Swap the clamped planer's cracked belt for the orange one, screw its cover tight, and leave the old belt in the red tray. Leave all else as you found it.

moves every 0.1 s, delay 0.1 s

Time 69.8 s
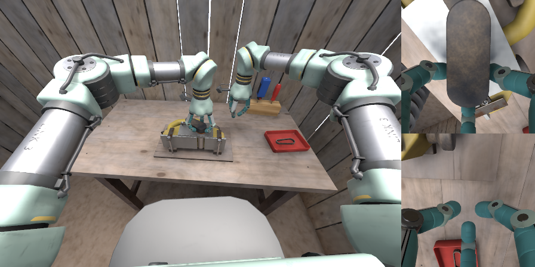C546 R541597380498600496553504585020t500482647i515509647m485509647e581532324 L500598357499600499510501599042t500530645i526486645m475486645e439533322 E497546

L500495499498501502500
hold
hold
hold
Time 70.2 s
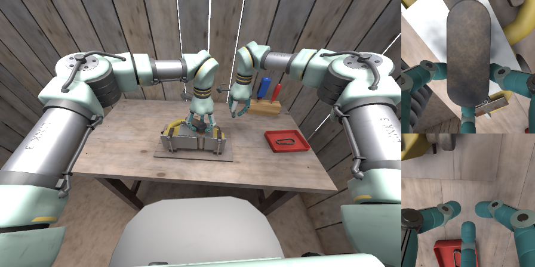C546 R541596380498600496553504585020t500482647i515509647m485509647e582532323 L500597357498600497511503599042t500530645i526486645m475486645e441532322 E497546

hold
L499499499501500499500
L499500499502499498500
L499501499
L499502498
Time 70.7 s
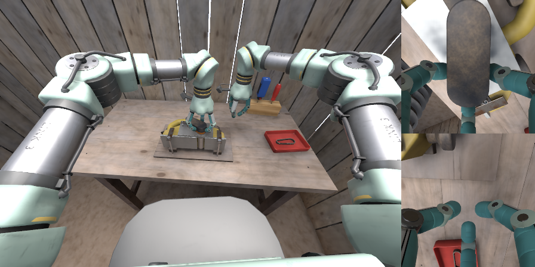C546 R541596380498600496553504585020t500482647i515509647m485509647e582532323 L500597357498600498511502599042t500530645i526486645m475486645e441532322 E497546

L499502498
L499503498t501471486i467527474m525516487
L499503498
L499503498
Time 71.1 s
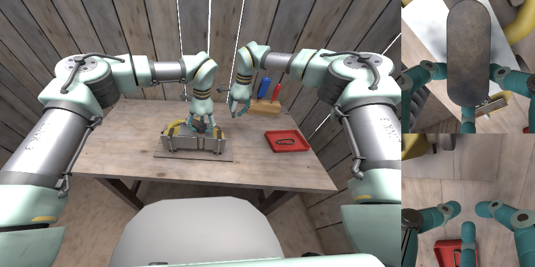C546 R541596380498600496553504585020t500482647i515509647m485509647e582532323 L500598357499600499510501599042t500530645i526486645m475486645e440533322 E497546

L499503498
L499503499
hold
L499500499
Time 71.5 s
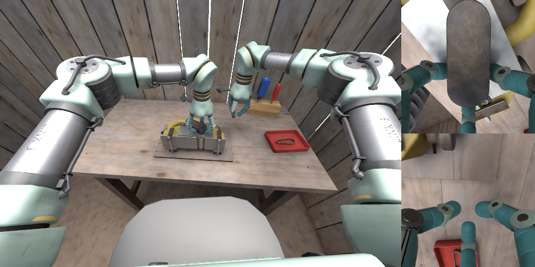C546 R541597380498600496553504585020t500482647i515509647m485509647e582532323 L500599356499600499510501599042t500530645i526486645m475486645e440534322 E497546

hold
hold
hold
L499497498
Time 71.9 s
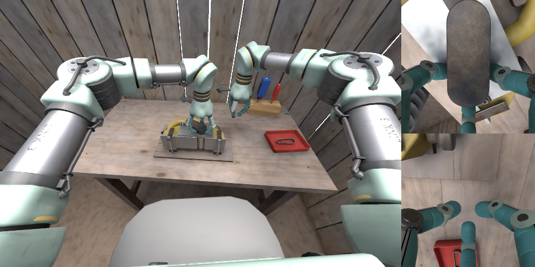C546 R541597380498600496553504585020t500482647i515509647m485509647e582532323 L500600357499600499510501599042t500530645i526486645m475486645e440534322 E497546

L499496498
L499494499500501500500
L499494499
L499495499
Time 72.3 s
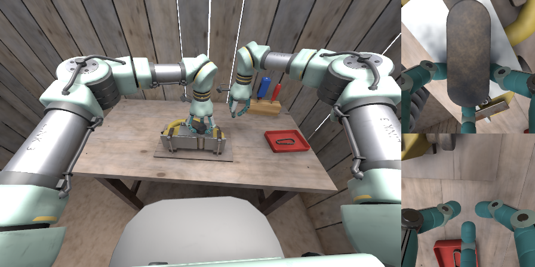C546 R541597380498600496553504585020t500482647i515509647m485509647e582532323 L500599356499600499510501599042t500530645i526486645m475486645e440533322 E497546

L499497498500501500500
hold
hold
hold
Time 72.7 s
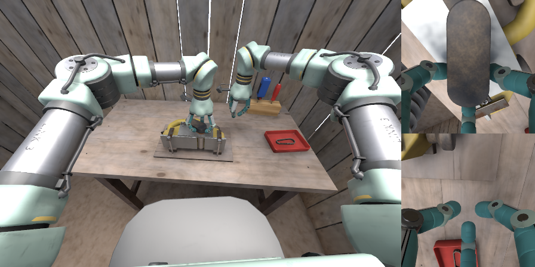C546 R541597380498600496553504585020t500482647i515509647m485509647e582532323 L500598356499600499512501599042t500530645i526486645m475486645e440533322 E497546

L499499499500499500500
L499499498
L499500498
hold
L499501499
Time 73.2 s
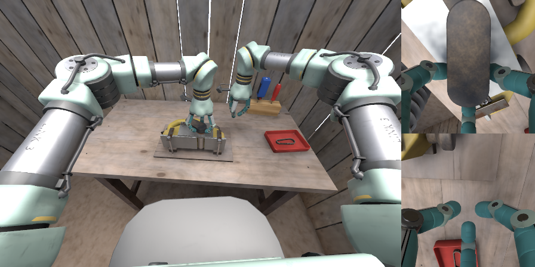C546 R541597380498600496553504585020t500482647i515509647m485509647e582532323 L500598356499600498511502599042t500530645i526486645m475486645e440533322 E497546

L499501499
L499502499
L499502498
hold
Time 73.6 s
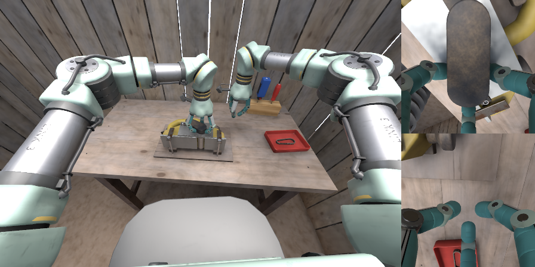C546 R541597380498600496553504585020t500482647i515509647m485509647e582532323 L500599356499600498511502599042t500530645i526486645m475486645e440533322 E497546

hold
L499499499
hold
hold
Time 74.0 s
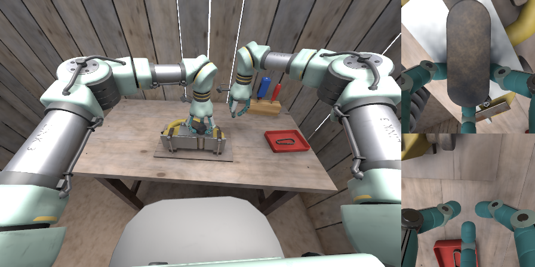C546 R541597380498600496553504585020t500482647i515509647m485509647e582532323 L500600356499600498511502599042t500530645i526486645m475487645e440534322 E497546

Lt501471486i466527473m525515487
Lt501471486
Lt501471485
L499497498500500498500t501471486i467527474
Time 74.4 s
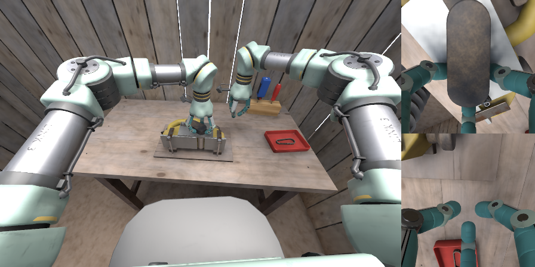C546 R541597380498600496553504585020t500482647i515509647m485509647e582532323 L500600356499600498511502599042t500530645i526486645m475487645e440534322 E497546

L498496498t501470485
L498495498500500497500t501470485i466528473
L498496498500501498500t501470485
Lt501471486i467527474
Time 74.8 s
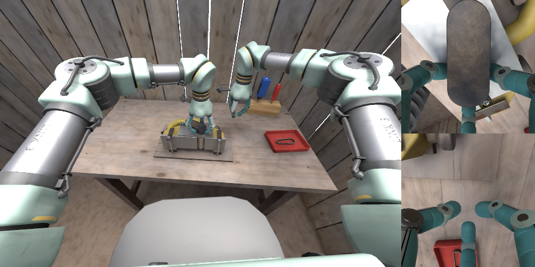C546 R541597380498600496553504585020t500482647i515509647m485509647e582532323 L500599356501600498511502599043t500530645i526486645m475487645e438534322 E497546

hold
L499498499
hold
hold
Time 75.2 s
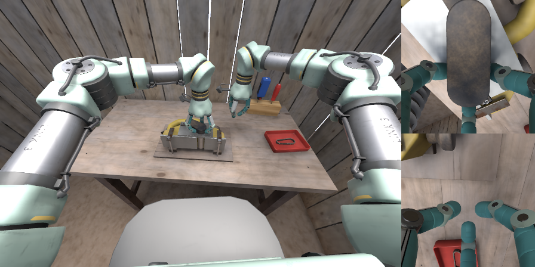C546 R541597380498600496553504585020t500482647i515509647m485509647e582532323 L500599356502600498512501599043t500530645i526486645m475487645e438534322 E497546

Lt501469485i466528472
L500499499
Lt501470486i467527474m524515487
hold
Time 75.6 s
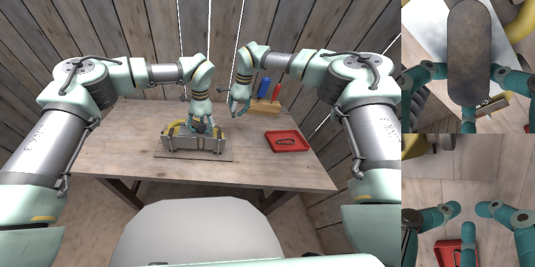C546 R541597380498600496553504585020t500482647i515509647m485509647e582532323 L500599356502600498512501599042t500530645i526486645m475487645e438534322 E497546

hold
L499499498501499500500t501470485i466527473
hold
L499500499
L500501499501499501500t501470485
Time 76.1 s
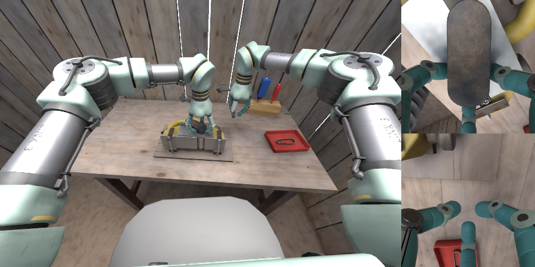C546 R541597380498600496553504585020t500482647i515509647m485509647e582532323 L500599356502600499511501599042t500530645i526486645m475487645e438534322 E497546

Lt501470485
L500501498500500502500t501470485
L499500499500500502500t501470485
Lt501470485
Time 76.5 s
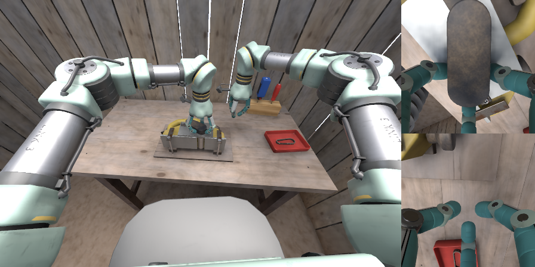C546 R541597380498600496553504585020t500482647i515509647m485509647e582532323 L500600356500600499510501599042t500530645i526486645m475487645e439534322 E497546

Lt501470485
Lt501470486
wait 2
L499499498500501500500
Lt501470485
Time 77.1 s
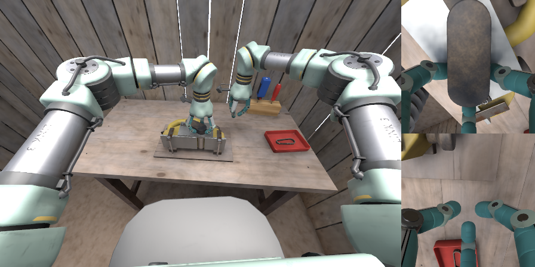C546 R541597380498600496553504585020t500482647i515509647m485509647e582532323 L500600357499600499510501599042t500530645i526486645m475487645e439534322 E497546

Lt501470485
L499500498500501500500t501470485
Lt501470486m524514488
L499501499
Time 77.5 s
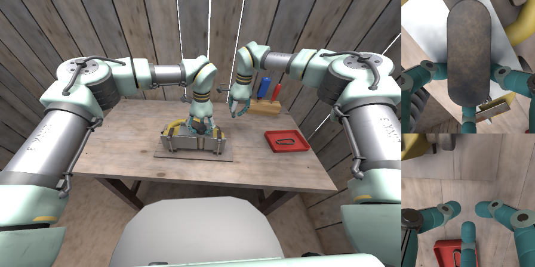C546 R541597380498600496553504585020t500482647i515509647m485509647e582532323 L500600356499600499511501599042t500530645i526486645m475487645e439534322 E497546

L499502499t501470486i467527474
L499502499
L499502498t501470486
L499500498t501470486
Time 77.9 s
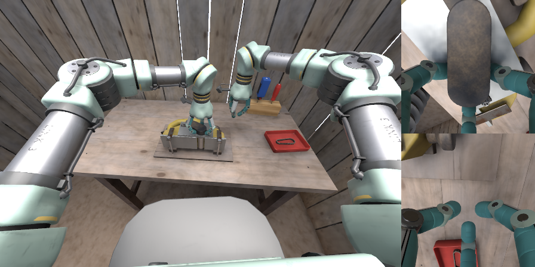C546 R541597380498600496553504585020t500482647i515509647m485509647e582532323 L500601357499600499512501599043t500530646i526486645m475487645e439535322 E497546

Lt501469485i466528473
Lt501470485
Lt501470486i467527474
Lt501477490i472519483m519511491
Lt500492498i490508496m507504498
Lt500501500i501500500m499500500
Lt500502500i502500500m498499500
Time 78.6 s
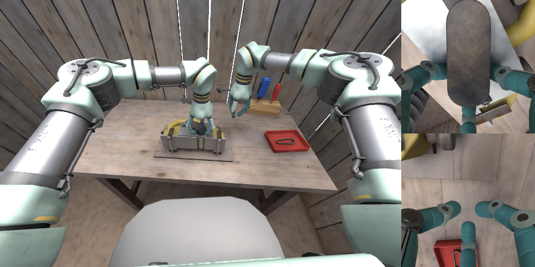C546 R541597380498600496553504585020t500482647i515509647m485509647e582532323 L500601356499600499512501599043t500531646i526485645m475487645e439535322 E497546

Lt500503500i502499500m498498500
L499500499t500503500i503499500m497498500
Lt500508500i507496500m492495500
Lt500509501i507496501m492495501
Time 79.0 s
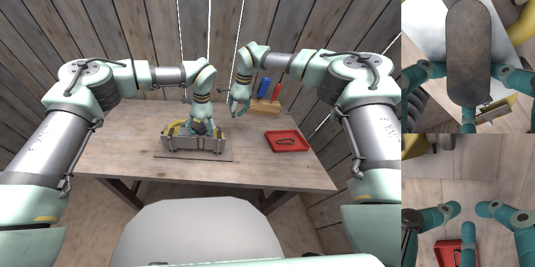C546 R541597380498600496553504585020t500482647i515509647m485509647e582532323 L500601356499600499512501599051t500535646i530483646m472485646e439535322 E497546

Lt500509501i505497501m492494501
Lt500507501i502498501m494495501
Lm495496501
Lm496497501
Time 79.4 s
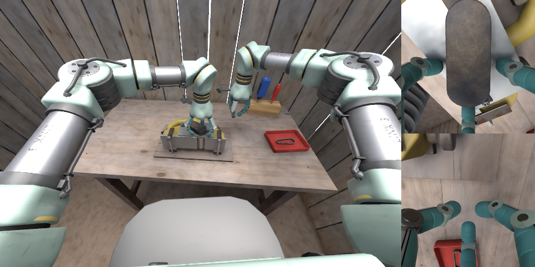C546 R541596380498600496553504585020t500482647i515509647m485509647e582532323 L500601357499600499512501599068t500544647i535480647m465480646e439535322 E497546

Lt500498500i497501500m502501500
Lt500489498i487507497m512507497
Lt500480496i477513492m523513493
Lt500478494i477513491m524514491
Lt500506502i511494502m490494503
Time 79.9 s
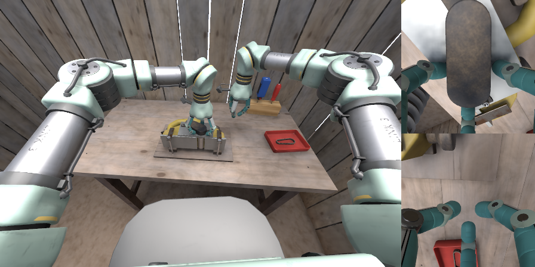C546 R541597380498600496553504585020t500482647i515509647m485509647e582532323 L500601356499600499512501599048t500535645i526485645m474485644e439535322 E497546

Lt500509502i513493503m487492503
Lt500511502i515492502m485492503
Lt500508501i506497500m491495501
R499496499 L499497499t500505501i502499500m494497501
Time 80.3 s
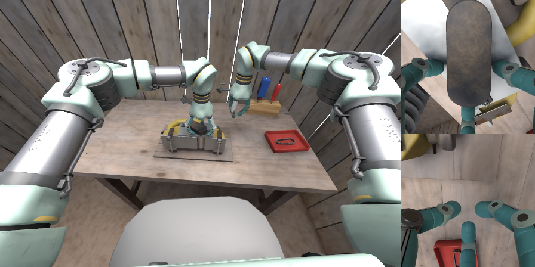C546 R541596380498600496553504585020t500482647i515509647m485509647e582532323 L500601357499600499512501599065t500541647i536479647m466480646e439535322 E497546

R499491499 L499491499t500502501i498501500
R499486499 L499481498i498501500
R500484498 L499467498t500497499i498501500m502501500
R500487498 L499460498t500496499m504502499
